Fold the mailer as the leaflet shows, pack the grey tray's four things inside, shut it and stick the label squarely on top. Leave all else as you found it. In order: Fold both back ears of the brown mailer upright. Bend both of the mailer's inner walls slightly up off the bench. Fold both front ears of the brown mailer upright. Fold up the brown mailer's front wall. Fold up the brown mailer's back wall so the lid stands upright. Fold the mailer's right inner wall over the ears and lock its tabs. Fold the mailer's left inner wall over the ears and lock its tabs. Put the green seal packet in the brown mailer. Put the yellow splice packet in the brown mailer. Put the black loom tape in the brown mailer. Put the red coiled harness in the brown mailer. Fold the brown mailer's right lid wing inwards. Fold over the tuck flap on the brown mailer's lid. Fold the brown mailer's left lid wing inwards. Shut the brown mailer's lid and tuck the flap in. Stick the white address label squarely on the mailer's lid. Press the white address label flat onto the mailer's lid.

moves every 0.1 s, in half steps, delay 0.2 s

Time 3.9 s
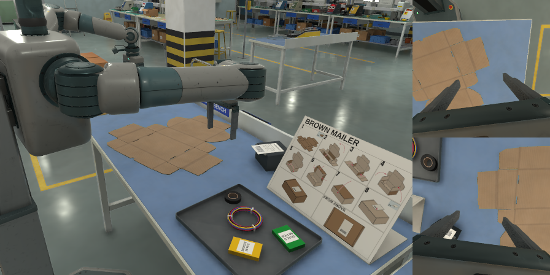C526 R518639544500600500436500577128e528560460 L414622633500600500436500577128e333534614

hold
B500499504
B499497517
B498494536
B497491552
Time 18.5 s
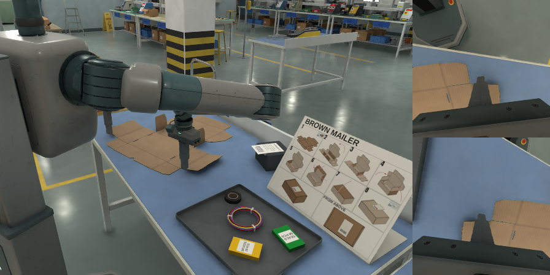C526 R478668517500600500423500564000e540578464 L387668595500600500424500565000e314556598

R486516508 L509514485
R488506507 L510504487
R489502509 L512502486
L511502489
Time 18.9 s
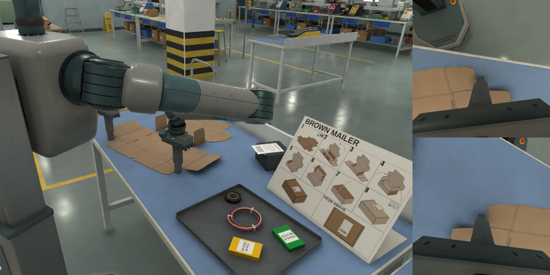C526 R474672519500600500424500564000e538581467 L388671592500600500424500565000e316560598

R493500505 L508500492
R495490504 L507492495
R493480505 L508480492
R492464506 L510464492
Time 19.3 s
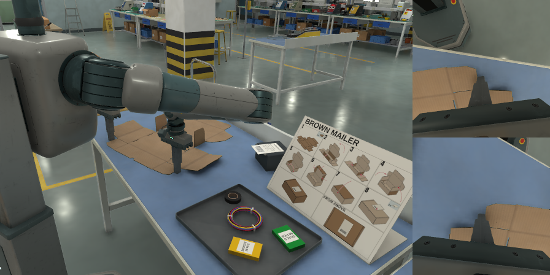C526 R474672519501600500424501564000e537581468 L389671591500600500424499565000e317561598

R486452508 L512452486
R480444515 L518444482
R477444518 L523446477
R479460517 L520460481
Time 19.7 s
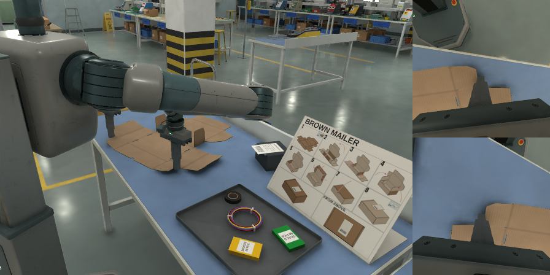C526 R473666520501600499424501565000e537579469 L390666591499600501424499565000e316559598

R489482509 L512482488
R508508492508500508500 L493508505492500492500
R525528477512500514500 L475528519488500486500
R529548475517500519500 L472548522483500481500e441524483
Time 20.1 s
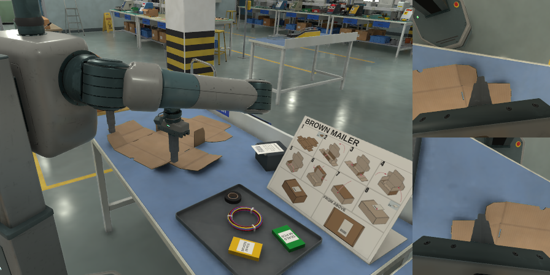C526 R471660521501600499424501565000e537576472 L392660589499600501424499565000e317555598

R520556481517500519500e524530408 L478556515485500480500e453532485
R502546495517500519500e512528434 L497546499485500480500
R489526509517500519500e508520451 L512526488485500480500
R482500514521500524500e511510443 L519498483479500476500
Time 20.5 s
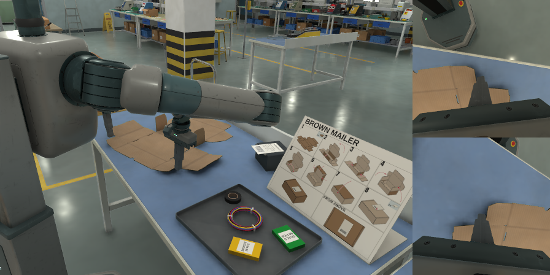C526 R475668518491599507424488564000e541580459 L388668592509599492424512564000e308559596

R480480515527500528500 L519478483475500471500
R478466515528500532500 L519468479474500468500
R474464520527500528500 L526466474477500471500
R467468525 L533468469
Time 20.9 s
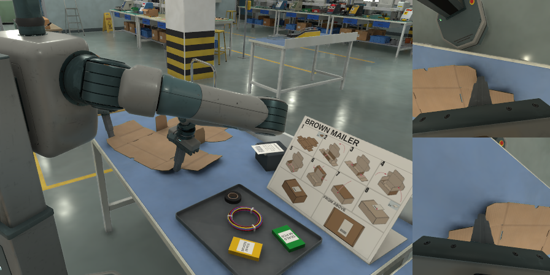C526 R472668521475594521428467561000e544582445 L391668590525594478428533561000e300563593

R459472532504500505500 L539472464496500495500
R456474535489500489500 L543474463510500513500
R458468535479500476500 L541468463521500526500e585458534
R454468536471500467500 L544470460529500533500
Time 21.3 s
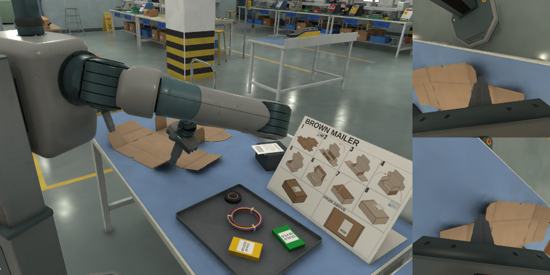C526 R467663525470592525430461560000e543582447 L396663585530592474430539559000e301563593

R453474537469500463500 L545474457532500535500
R449486543469500461500e416470695 L551486455532500536500
R447500544470500465500 L553500454531500533500
R449518543479500474500 L552518453521500524500
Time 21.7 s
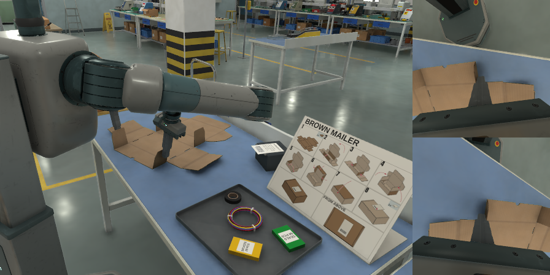C526 R459659532488599510425485564000e534578476 L404659578511599491425515564000e321556599

R453534537 L547534457512500512500
R462544529 L537544463
R472550520 L525548472
R483542511 L516542482
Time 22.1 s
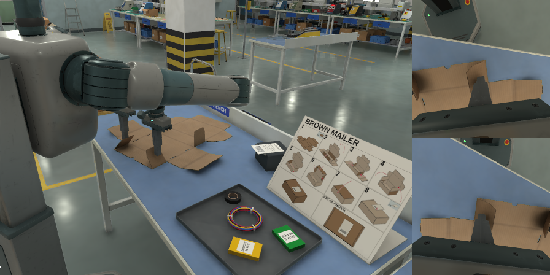C526 R451663538500600500424500565000e523578493 L411663572500600500424500565000e340556601

R490530506 L509530490
R494516502 L504516494
hold
hold
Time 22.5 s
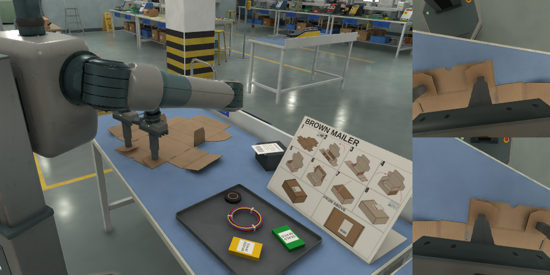C526 R448669541500600500424500565000e519583497 L414669570500600500424500565000e346562601

L501504497
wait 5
R508472494 L495474504e496474502
R521444487500498500500 L486444514e477454503
R542422470 L466422533
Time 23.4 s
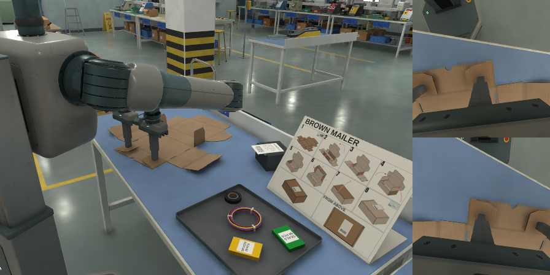C526 R448669541500600500424500565000e519583497 L414669570500600500424500565000e346562601

R558424452500502500500 L444424543500504500500
R574448448500526500500 L424448536500528500500
R583474459500552500500 L414476518500556500500
R581496497500572500500 L418496495501578502500e430486492
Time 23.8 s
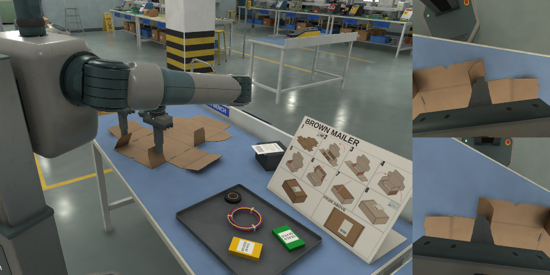C526 R457657535500600501426500567000e527575489 L406657576501600500426501568000e334553601

R569508536499580503540 L429506475501586502500e452486494
R540514570499580507500 L441508457501590502500e468494496
R508514588501580513500 L448512448501590502500e468520496
R466510590504576520500 L460510445500590500500e477526497
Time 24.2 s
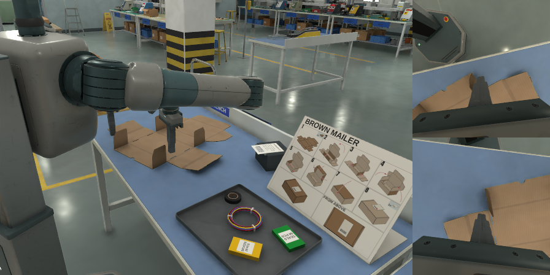C526 R468657536499600500455499589014e532575482 L395657574501600500459500591000e325551600

R434506586505574528500 L475510450500590500500e500516500
R413504582507572534500 L498508460500590500500e526504505
R406506580508572536500e476540516 L519508468501590502500e537516506
R406504582511572537500e463558522 L535508475501588502500e549518508
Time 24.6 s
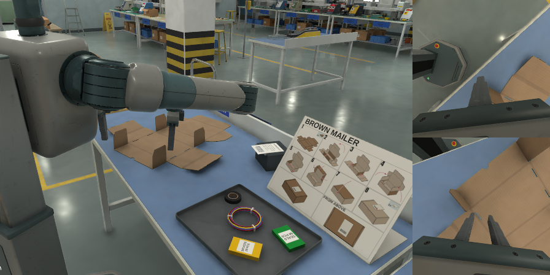C526 R463659551488599504499496600040e528581485 L389659566501600500511500599000e320553599

R405500585511572537500 L539506479500584500500
R405502585511572537500 L527504487500560500500
R410504581510568535500
R437526556508550525500
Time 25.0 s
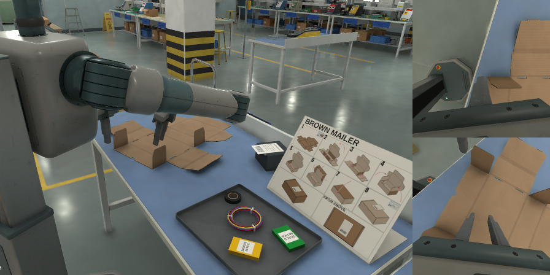C526 R445660567470594519546497589040e520592490 L395661562500600500561500579000e329555600

R465546530 L501498497500502500500
R486552508
R497544499
R500534496 L509498505
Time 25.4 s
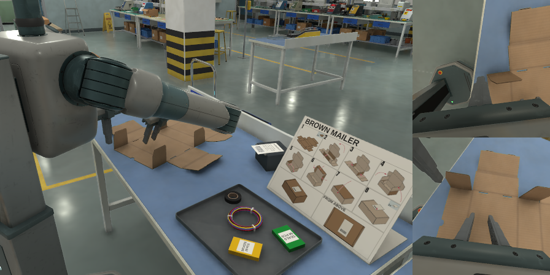C526 R437665575466589528564500577040e516600491 L395661562500600500564500576000e330555601

R501528497 L514496514
R501518497 L519484520
R501518497500500500500 L520472522
L524460527
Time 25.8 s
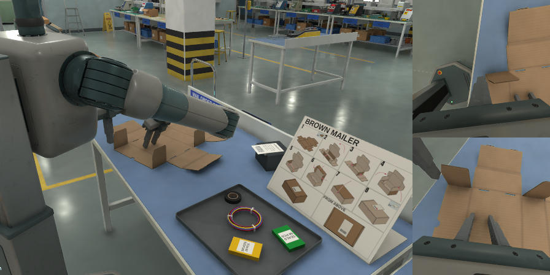C526 R437670575465589530564500577040e514604490 L397660564500600500564500576000e331554601

L528454532
L537452543
L546454554
L555462566e528468499
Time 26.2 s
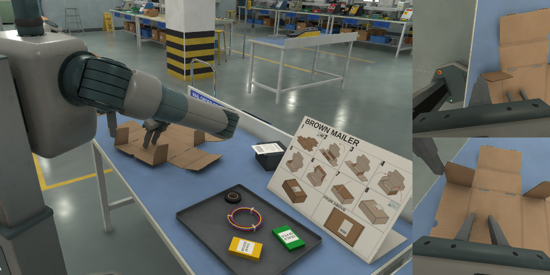C526 R437670575465589530564500577040e514604489 L401653568500600499564501577000e332549601

L562472572
L566488575
L566502576
L562516572
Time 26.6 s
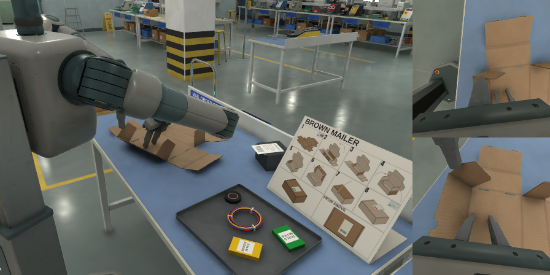C526 R437670575465589530564500577040e514603489 L410648579500600499564501577000e336545601

R498514496 L555524564
R498496496 L539526547
R498470496 L526524531
R498428496
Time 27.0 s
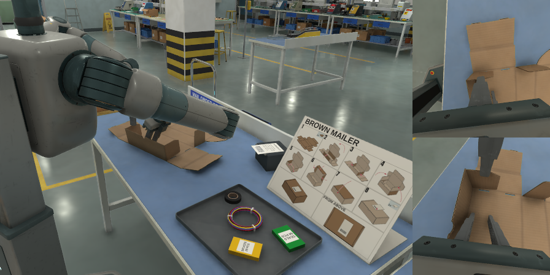C526 R437670575465589530564500577040e514603489 L418651589500600499564501577000e342547601

R498386494500500500503 L503510503
R491372484
R480384472
R465424458
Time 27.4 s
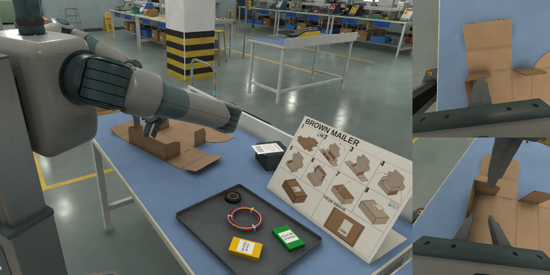C526 R436655574465589530565500576043e517596491 L421652592500600500564500576000e345548601

R454466446
R461518453e498518494
R475556471e494534490 Le504502500
R491566489
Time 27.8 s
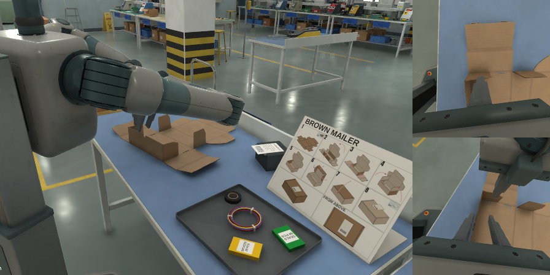C526 R430647567465589530565500576043e518593492 L421652592500600500564500576000e345549601

R500554500500498500460
R503530503500500500460
R503514501500500500476
hold
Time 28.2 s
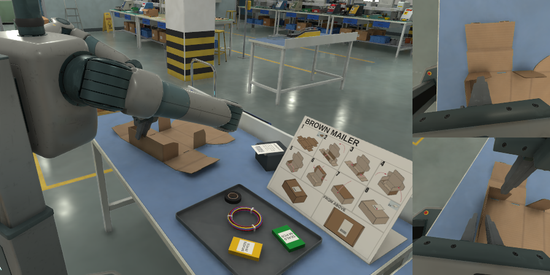C526 R430656566465589529564500577005e517598491 L421652592500600499564500576000e345548601

hold
hold
hold
R499512498
R499518498
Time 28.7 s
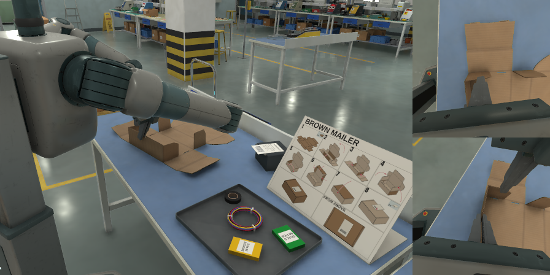C526 R430656566466589530566500575004e517599490 L421652592500600500564500576000e345548601

R497520499
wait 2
R499520498499506498500 L497486499
R500516500497514499500 L502464504500502500540
R500514500497514499500 L527456530500506500540
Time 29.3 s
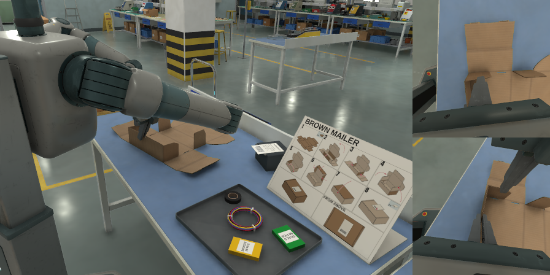C526 R430656566465589531566500575005e517599490 L421652592500600500564500576000e345548601

L559458558500512500540
R501508497500502500500 L583472580500514500540e571502494
R501508497 L595482588500514500540e589510491
L598492591502510499521e594518487
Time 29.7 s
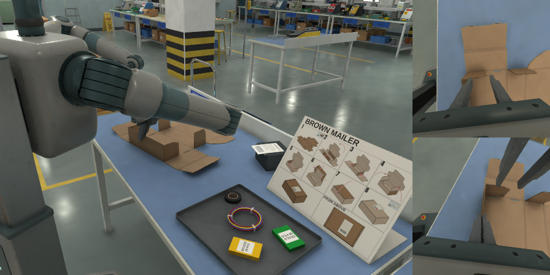C526 R430657567468589533571500571003e516601490 L425647597500600500567500575051e347546601

L595500588e602532484
L588516581e600544480
L571536568e593552479
L545572542e568564481
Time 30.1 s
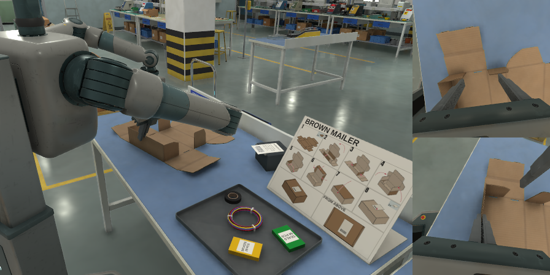C526 R430657567468589533571500571003e516601490 L441645612500600499571501570100e362548599

L520598518e546572485
L496586495e515554494
L482552484
L479508481
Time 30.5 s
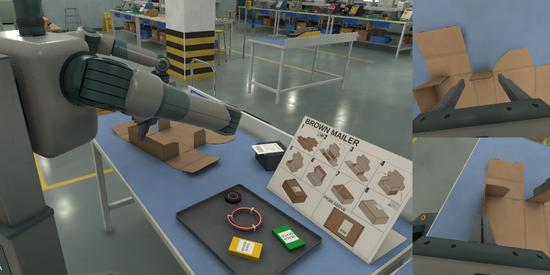C526 R430657567468589533571500571003e516601490 L450654621500600499571501570100e374557596

L479482481
L480466478
L473458472
L467456466
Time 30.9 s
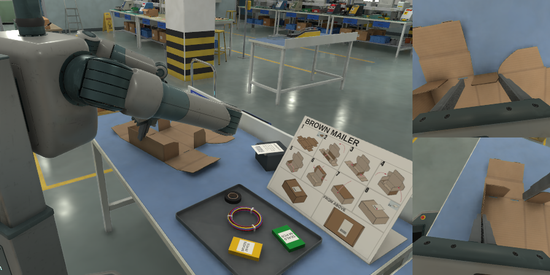C526 R430657567468589533571500571003e516601490 L448660619501600500571499570101e371559597

L459458459
L450464453497500503500e458466509
L445470447495500504500
L444480443492500508500
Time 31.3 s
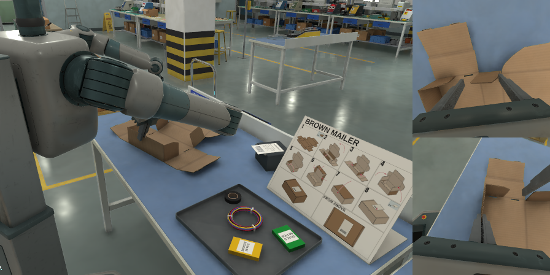C526 R429657566467589532570500572003e516601490 L443653614501600501571498570102e365553599

L442490444490500508495
L446500449489500511500
L451510455488500512500
L460518460489500511500
